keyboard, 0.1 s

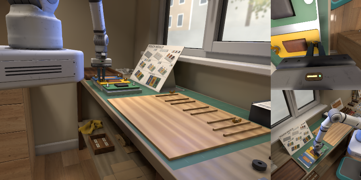R -193 217 1090, 0 100 1, -92 1 -38, 15. Base. Camera 270, 1 24 97, 100 -5 0

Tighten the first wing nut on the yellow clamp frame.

> x14
